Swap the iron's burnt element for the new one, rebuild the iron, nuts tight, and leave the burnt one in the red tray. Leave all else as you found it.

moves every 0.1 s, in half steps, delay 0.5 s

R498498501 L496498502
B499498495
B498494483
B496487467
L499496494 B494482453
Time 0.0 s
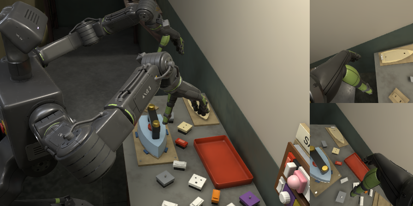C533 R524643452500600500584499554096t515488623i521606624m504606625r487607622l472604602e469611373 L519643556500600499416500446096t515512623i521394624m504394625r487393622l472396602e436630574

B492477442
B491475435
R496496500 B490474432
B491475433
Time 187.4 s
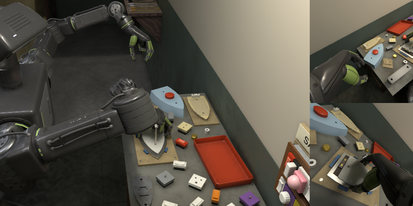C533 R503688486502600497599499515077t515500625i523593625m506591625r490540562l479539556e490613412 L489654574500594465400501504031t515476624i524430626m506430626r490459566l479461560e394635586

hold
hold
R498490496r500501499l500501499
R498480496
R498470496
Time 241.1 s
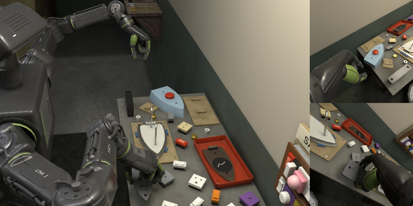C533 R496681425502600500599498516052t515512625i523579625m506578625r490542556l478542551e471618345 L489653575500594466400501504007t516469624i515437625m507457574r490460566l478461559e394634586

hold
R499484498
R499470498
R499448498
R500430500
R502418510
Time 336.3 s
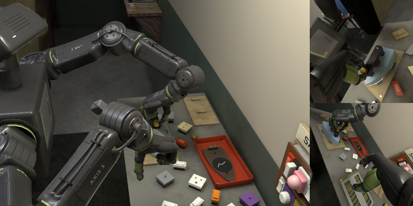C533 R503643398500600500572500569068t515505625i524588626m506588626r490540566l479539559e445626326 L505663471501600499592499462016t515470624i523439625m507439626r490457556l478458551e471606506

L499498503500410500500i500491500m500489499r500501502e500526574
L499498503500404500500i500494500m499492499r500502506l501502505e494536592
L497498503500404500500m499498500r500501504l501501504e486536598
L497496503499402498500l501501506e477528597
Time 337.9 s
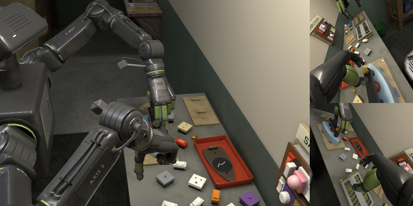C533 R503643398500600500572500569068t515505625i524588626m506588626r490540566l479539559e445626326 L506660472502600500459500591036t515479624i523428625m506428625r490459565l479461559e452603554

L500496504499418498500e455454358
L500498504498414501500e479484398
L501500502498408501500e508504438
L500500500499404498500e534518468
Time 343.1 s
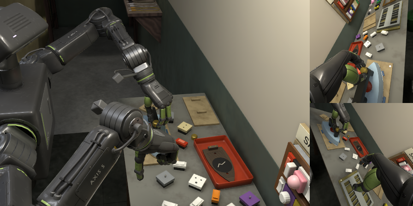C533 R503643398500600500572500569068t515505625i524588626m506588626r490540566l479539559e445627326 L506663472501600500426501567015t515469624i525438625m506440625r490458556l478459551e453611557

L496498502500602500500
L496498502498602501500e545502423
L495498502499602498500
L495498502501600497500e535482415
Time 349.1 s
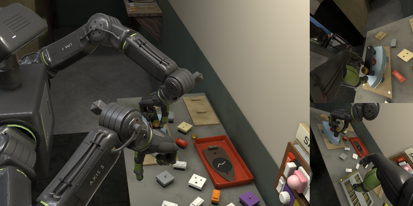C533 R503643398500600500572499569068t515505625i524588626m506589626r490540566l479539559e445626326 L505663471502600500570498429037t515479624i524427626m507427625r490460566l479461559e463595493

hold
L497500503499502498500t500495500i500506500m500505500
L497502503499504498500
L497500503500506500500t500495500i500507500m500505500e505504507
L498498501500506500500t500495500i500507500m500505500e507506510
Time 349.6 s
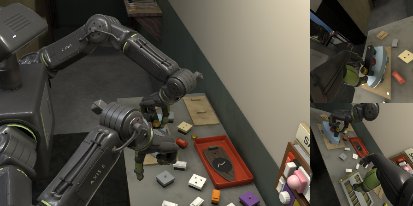C533 R503643398500600500572500569068t515505625i524588626m506588626r490540566l479539559e445626326 L505663471501600499571499429037t515479624i524427626m507427625r490460566l479461559e463595493

L498498501500506500500t500496500i500506500m500505500e505504507
L498498501500508500500t500496500i500507499m500505500e502504505
L498498501500516500500t500498500i499502499m500505500e502504510
L496498502500528500500t500501500m500505500e503502516
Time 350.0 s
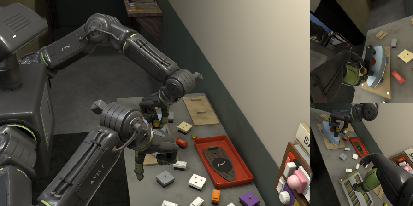C533 R503643398500600500572500569068t515505625i524588626m506588626r490540566l479539559e445626326 L505664471502600499569498428028t515475624i524433626m507432625r490460566l479461559e463594493

L496500502500552500500t500496499i499504499m500501499e507504530
L498500501500574500500t500489497i499507498m500502498r500500498l500500498e512510547
L500498500500590500500t501486496i499508498m499503498r500500497l501500497e517522564
L500498500499596498500t501486496i499509498m499505498r500500497
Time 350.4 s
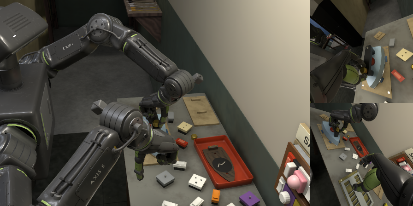C533 R503643398500600500572500569068t515505625i524588626m506588626r490540566l479539559e445626326 L505664471501600499563499422018t515471625i524438626m507438625r490460566l479461559e464595496

L498498501499598498500t501486496i498510497m500506498r500500497l501499497
L498496501500600500500t502485496r500500497
L498496501500600500500r500500497l500500498
L498498501500600500500r500500497l500500498
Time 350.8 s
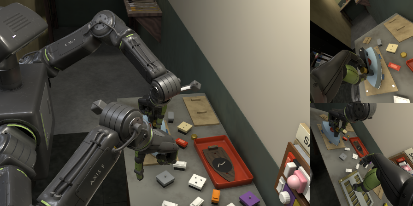C533 R503643398500600500572499569068t515505625i524588626m506588626r490540566l479539559e445626326 L505664472501600500516499401016t515470624i524438626m506438625r490460564l479461558e466598507

L498498501500600500500
L498498501500598500500r500499497l500499498
L498498501500600500500e473524593
L498498501500600500500
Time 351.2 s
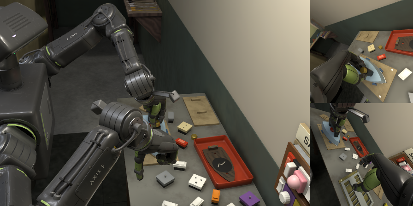C533 R503643398500600500572500569068t515505625i524588626m506588626r490540566l479539559e445626326 L505664472501600499444500417016t514469624i524439626m507438625r490460561l479460555e463595520

L496498502500598500500t503485495m499507497r499499499l500499499
L497498503500594500500e473544573
L497498503500590500500
L498498501500584500500t503485496r500498499
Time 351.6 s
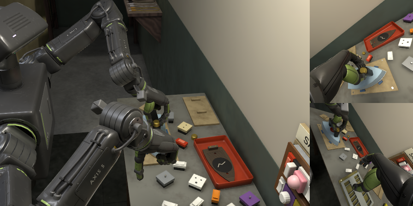C533 R503643398500600500572500569068t515505625i524588626m506588626r490540566l479539559e445626326 L506664472501600500402501479016t514469624i524439626m507438625r490459557l479460552e458598540

L498498501498580501500
L498496501497580499500e515578520
L498496501499582498500e530600504
L499498503502590499500e538592483
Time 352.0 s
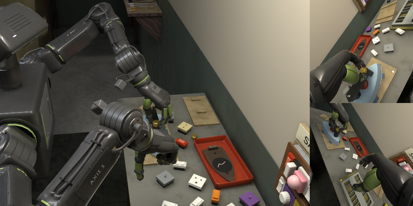C533 R503643398500600500572500569068t515505625i524588626m506588626r490540566l479539559e445627326 L506663472501600501413501549015t514469624i524439626m506439625r490458557l478459551e453608555

L499498503502598499500
L498498501500600500500
L496498502500600500500
L496498502499602498500e547502423
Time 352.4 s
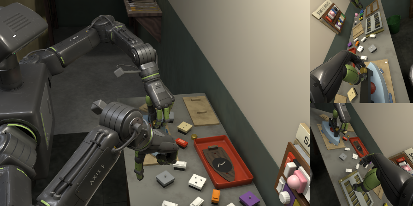C533 R503643398500600500572500569068t515505625i524588626m506588626r490540566l479539559e445627326 L506663472501600499456501590015t515470624i524439626m506439625r490457556l478459551e456625559

L496498502499602498500
L496498502502602499500t501487496i499509497m500504498e537482410
L496500502502602499500t501485495i499510497m500505498e530460408
L496498502502592499500e518442418
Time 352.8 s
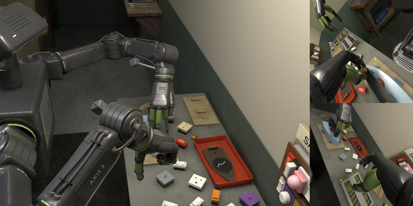C533 R503643398500600500572500569068t515505625i524588626m506588626r490540566l479539559e445626326 L506664472500600499528501596015t515469624i524439626m506439625r490457556l478459551e466635548

L498498501501584497500i498509497e507434427
L498498501501580497500t502484495e496418425
L497498503501580497500e485406421
L497498503501572497500e484424428
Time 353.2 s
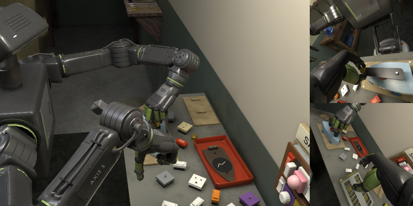C533 R503643398500600500572500569068t515505625i524588626m506588626r490540566l479539559e445627326 L505664472500600498587501549015t515470624i524439626m506439624r490457556l478459551e474631530

L499498503502554499500e485454450
L499498503502534499500
hold
L498498505501504497500
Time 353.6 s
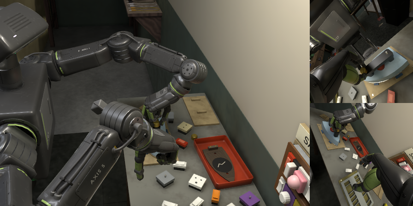C533 R503643398500600500572500569068t515505625i524588626m506589626r490540566l479539559e445626326 L505664471501600498599499489015t515470624i524439626m506439625r490457556l478459551e474614514

hold
hold
L499490503500490500500t501491498i499506499m500503499e496494495
L499484503500476500500t500498500i500501500m500501500
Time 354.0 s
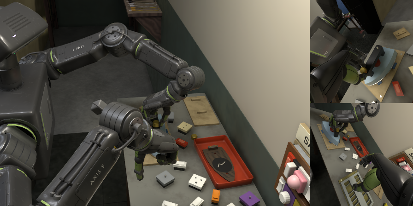C533 R503643398500600500572500569068t515505625i524588626m506588626r490540566l479539559e445626326 L505664471500600499592499462015t515470624i524439626m506439625r490457556l478459551e472608507

L499482503499458498500t500502500i500498500m500499500e504508520
L497486503499442498500t500504499i500496499m500497499e508522542
L497494503500424500500t501508500i500490499m500493499r500501501l500501501e504522555
L498498501500410500500t501508500i500490500m500490500r500501502l500501504e500528574
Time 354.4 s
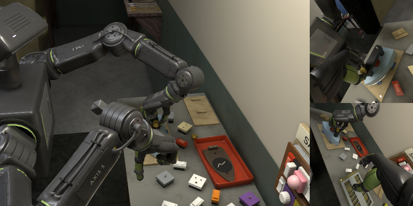C533 R503643398500600500572500569068t515505625i524588626m506588626r490540566l479539559e445626326 L505664471501600499593499464016t514470624i524439626m506439625r490457556l478459551e471607507

L498498501500404500500i499493500m500493501r500502506l500501503e494532590
L497498503497402499500t500502500r500501504l501501506e487536600
L497498503497402499500r500501507l501501504e474530601
L498496501497400499500r500501505l501501504
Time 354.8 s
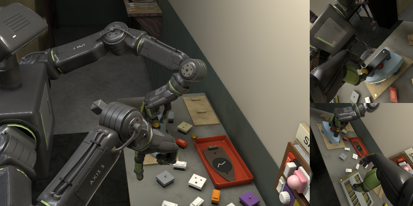C533 R503643398500600500572499569068t515505625i524588626m506588626r490540566l479539559e445626326 L505661472502600499600498506024t514474624i524434625m506435625r490457556l478459551e472610516

L498496501500402500500r500501503
L498498501500402500500r500500501
L496500502499402498500r500500501
L496498502497402499500e442444541
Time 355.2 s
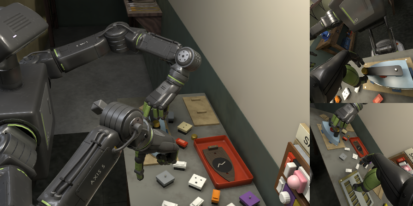C533 R503643398500600500572500569068t515505625i524588626m506588626r490540566l479539559e445626326 L506661472502600500570499572036t515479624i523427625m506428626r490459562l478461557e469617537

L496498502497406499500
L498496501499410498500e447406488
L497496499500414500500
L497498497498418501500e449382424
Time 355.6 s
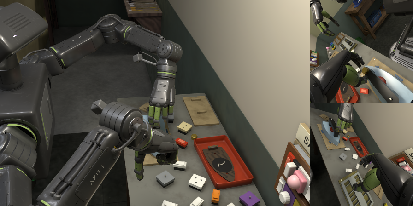C533 R503643398500600500572500569068t515505625i524588626m506588626r490540566l479539559e445626326 L506661472502600501502499600036t515479624i523427625m506428626r490460566l479461559e458613552

L497500499498420501500
L498496501498420501500e438384348
L498496501500416500500
L499496503500410500500e448442337
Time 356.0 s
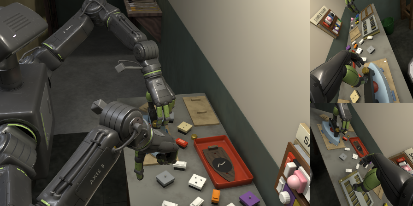C533 R503643398500600500572500569068t515505625i524588626m506589626r490540566l479539559e445626326 L506660473502600501445500583036t515479624i523427625m506428626r490460566l479461559e449599553

L499498503499404498500e479482393
L500500504499402498500e515506445
L502500504499402498500e543522474
L503500501500402500500e564534487
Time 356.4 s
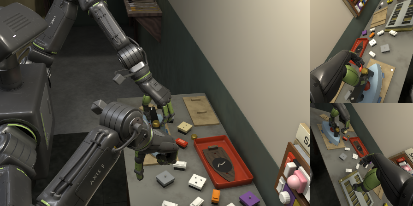C533 R503643398500600500572500569068t515505625i524588626m506588626r490540566l479539559e445626326 L506661472501600500407501537036t515479624i523427625m506428626r490460566l479461559e437574530

L501500497500402500500e577548492
L498500496498402501500e583558496
L497500499498402501500e586568502
L499500503498402501500e585580504
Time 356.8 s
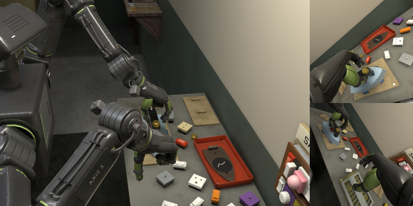C533 R503643398500600500572500569068t515505625i524588626m506588626r490540566l479539559e445626326 L506661472502600500409502459036t515479624i523427625m506428626r490460566l479461559e435569504

L499500503500402500500e580588508
L499500503500402500500e574594509
L499500503498404501500e558586507
L497504503498418501500e522538486
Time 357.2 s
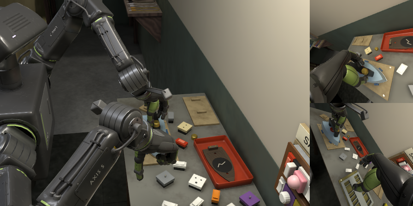C533 R503643398500600500572499569068t515505625i524588626m506588626r490540566l479539559e445626326 L505661471502600500461500408036t515479624i523427625m506428626r490460566l479461559e452580504

L495506504499434503500e485482450
L495504502500450500500e472464436
L496506502499464498500e477476447
L499508503498478501500e488492468
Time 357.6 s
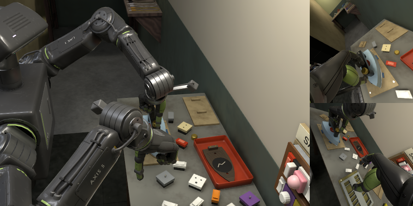C533 R503643398500600500572500569068t515505625i524588626m506588626r490540566l479539559e445626326 L505661471502600499534499406036t515479624i523427625m506428626r490460566l479461559e467599506

L500504504498490501500e498500486
hold
hold
L498498501
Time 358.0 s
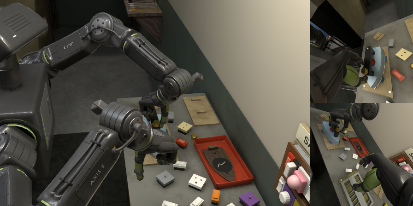C533 R503643398500600500572499569068t515505625i524588626m506588626r490540566l479539559e445626326 L505662471502600500566499425036t515479624i523427625m506428626r490460566l479461559e464596497

L498498501500502500500t500496500i500505500m500505500
L498500501500504500500
L498500501500506500500t500496500i500505500m500506500e502504505
L496500502500506500500t500496500i500505500m500506500e504504509
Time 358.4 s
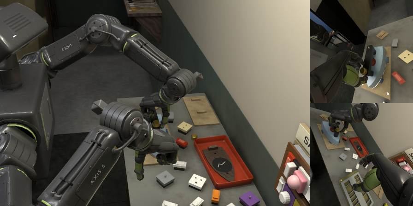C533 R503643398500600500572500569068t515505625i524588626m506588626r490540566l479539559e445626326 L505664471501600499571498430036t515479624i523427625m506428626r490460566l479461559e463594493

L497498503500506500500i500505500m500505500e504504509
L499498503499506498500t500496500i500505500m500506500e502502505
L498498501499506498500t500496500i500505500m501506500e502502505
L498498501500506500500t500496500i500505500m501501499e504504505
L498498501500510500500t500499500i500501500m500503499e505506507
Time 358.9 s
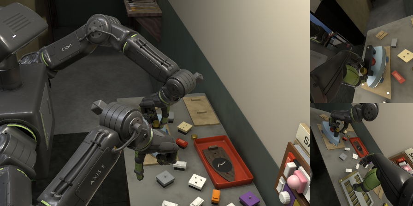C533 R503643398500600500572500569068t515505625i524588626m506588626r490540566l479539559e445626326 L505664471501600499569499427027t515475624i523433625m506434626r490460566l479461559e464595494

L498498501500520500500t500493498i499503498m499505497r500500499l500500499e505504511
L498500501500540500500t501488496i499506497m499509496r500500497l500500497e505504522
L498500501500562500500i499506498m500508497l501500497e511510539
L498498501500580500500r500500497e515518554
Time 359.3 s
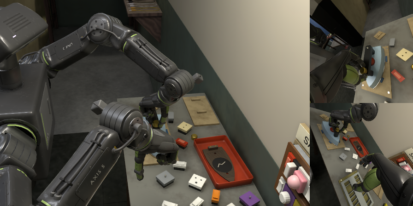C533 R503643398500600500572500569068t515505625i524588626m506588626r490540566l479539559e445626326 L505664471502600499565498424018t515471624i524438626m506438627r490460566l479461559e464595496

L501498502499592498500t500488496i499507498r500500497l501499497e512520562
L501498502499598498500t500486496m499508497e491488550
L498496501501598497500t501485495i499508497m499509496r500500497
L498498501502598499500i499507498r500500497l500500498
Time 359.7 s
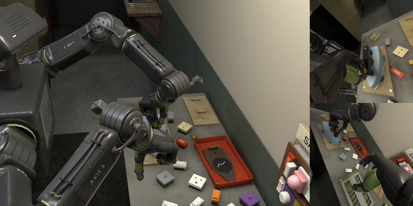C533 R503643398500600500572500569068t515505625i524588626m506588626r490540566l479539559e445626326 L505664471501600499546499411016t516470624i524439625m506439625r490460564l479461557e466597502

L499498503500598500500l500500498
L499496503500598500500t501485496r500499498
L499496503500598500500
L498496501500598500500r500499498l500499499
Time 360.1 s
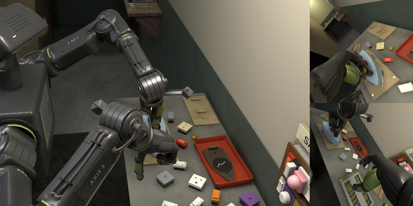C533 R503643398500600500572500569068t515505625i524588626m506588626r490540566l479539559e445626326 L505664472501600499487499401016t515470624i524439625m506439626r490460561l479460555e466597512

L498498501500598500500e472528591
L499498503500592500500t500487496i499506498m500507497r499499499
L497496503499582498500t500489497i499505498m500506498l500499499
L497498503499570498500t500487496i499506498m500507497r499498499
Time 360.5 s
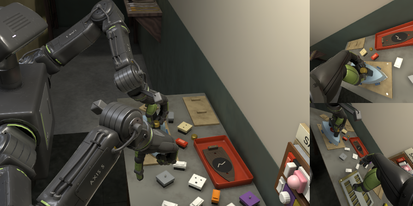C533 R503643398500600500572500569068t515505625i524588626m506588626r490540566l479539559e445626326 L505664472501600500423501436015t516470624i524439625m506440625r490460558l479460552e462595527

L499498503500562500500t500485496i498508498m500508497e485528540
L499498503501558502500t500484495m500509496
L499498503501558502500i498508497
L499498503498558501500
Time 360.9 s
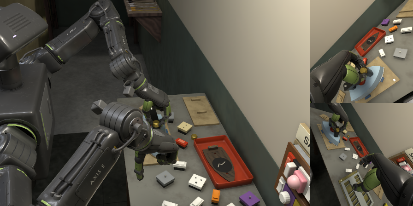C533 R503643398500600500572500569068t515505625i524588626m506588626r490540566l479539559e445627326 L506664472501600500400501504015t516470624i524439625m506440625r490459557l479459551e456601546

L499498503498558501500
L497498503500558500500
L499498503500560500500
L499498503501560502500
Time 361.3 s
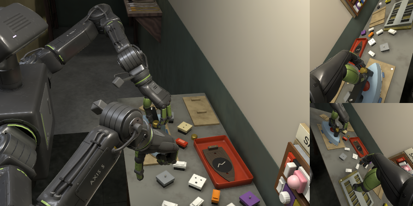C533 R503643398500600500572499569068t515505625i524588626m506588626r490540566l479539559e445627326 L506664472502600501417501556015t516470624i524439626m506440626r490457556l478458551e453610557

L496498502501560502500
L496498502500558500500e524526481
L496498502500558500500t498485495
L496498502500560500500t497490497i499506498m500505498
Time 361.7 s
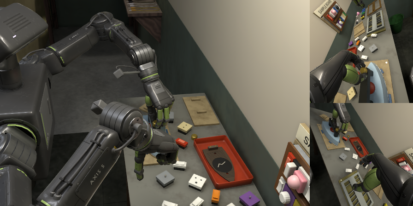C533 R503643398500600500572500569068t515505625i524588626m506588626r490540566l479539559e445627326 L506664472502600499449501586015t516469624i523439625m506440626r490457556l478458551e455619559

L496498502500560500500
L496498502500560500500t497489497i499507498m500506498e533510455
L496498502502560499500t497488496i499508498m500507497
L496498502502558499500t497486496i499509498m500508497
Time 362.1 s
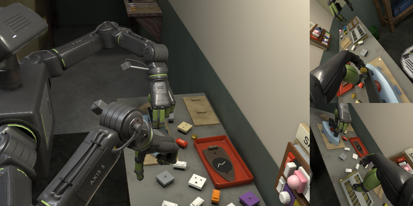C533 R503643398500600500572500569068t515505625i524588626m506588626r490540566l479539559e445626326 L506664472501600499491501600015t517469624i523438625m506440625r490457556l478458551e460626555

L496498502500558500500t497485495i499509497
L497498503500560500500e526494445
L499498503500560500500
L499498503502558499500e519490444
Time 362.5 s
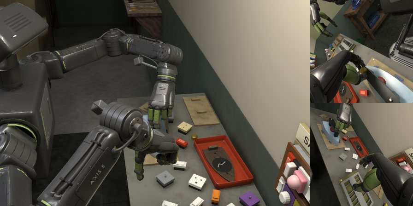C533 R503643398500600500572500569068t515505625i524588626m506588626r490540566l479539559e445626326 L506664472501600499535501594016t517470624i523438625m506440626r490457556l478458551e467629546

L498498501502558499500
L496498502502560499500t494485495e513480444
L497498503500558500500e508470448
L496498506500558500500i498511497m501504498e503454448
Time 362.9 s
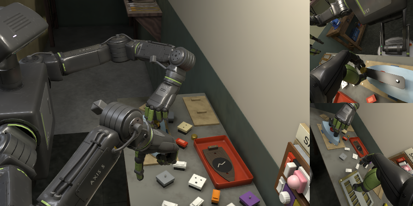C533 R503643398500600500572500569068t515505625i524588626m506588626r490540566l479539559e445626326 L505664472500600498568501573015t517470624i523438625m506440626r490457556l478458551e471630538

L497498508501560497500t502487496e495436448
L497498508501560497500e488428444
L500498509502558499500t506488497i499511496m500501500e485436441
L500498509502552499500e486452449
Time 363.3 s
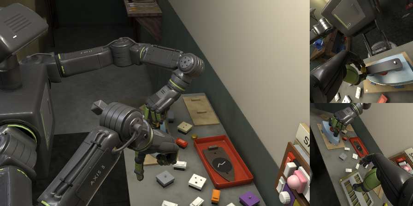C533 R503643398500600500572500569068t515505625i524588626m506588626r490540566l479539559e445626326 L505664471500600499593500537015t516469624i524437625m505442625r490457556l478458551e475627526

L500498509502540499500e487468464
L500498511502526499500t502484495i498514495e493484479
Le496494491
L500498511501502497500
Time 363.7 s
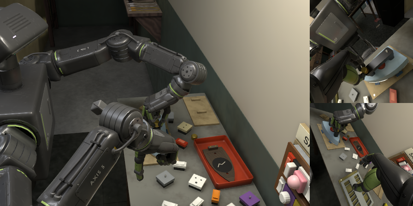C533 R503643398500600500572499569068t515505625i524588626m506588626r490540566l479539559e445626326 L505664471501600498599499487011t511468623i523437626m506445624r490457556l478458551e473612512

hold
hold
Lt503492498i499507498
L501496508t503501500i500499500
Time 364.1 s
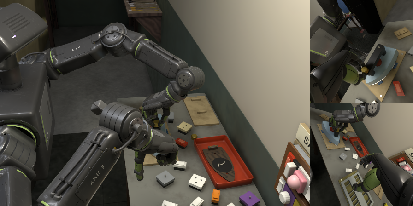C533 R503643398500600500572500569068t515505625i524588626m506588626r490540566l479539559e445626326 L505664470500600499592499462012t514468624i524437626m506446624r490457556l478458551e471607507

Lt503503500i500497500m500499499
L501494508t503504500i500495500m500497499
L501484508t503510500i500490500m500486500r500501502l500501501e493484490
L502474505499494498500t503510500i500493500m500484500r501503503l501503503e487470480
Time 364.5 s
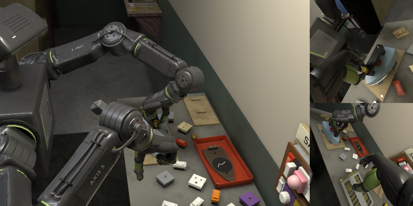C533 R503643398500600500572499569068t515505625i524588626m506588626r490540566l479539559e445626326 L505664471501600499592499461011t511468623i523438625m506445624r490457556l478458551e471607507

L506466504499480498500t502507501m500485501r500502506l501502505e485470476
L509466505500462500500t501501501m500495501r500501504e489478479
L517478510500440500500t500498501m500501501l500500502e502506505
L526492515499420498500r500500502l500500503e517532545
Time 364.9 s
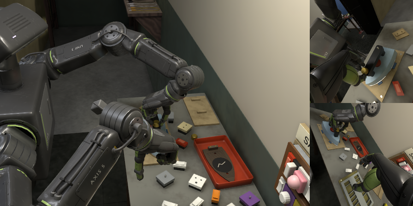C533 R503643398500600500572500569068t515505625i524588626m506589626r490540566l479539559e445626326 L505662472501600499592499461024t513474624i524432626m506438624r490457556l478458551e471606506

L530500518499408498500r500500502e519544573
L530500519500404500500r500500502l500500503e512542582
L530500518500402500500r500500502e503540591
L529496516499402498500r500500502e495534594
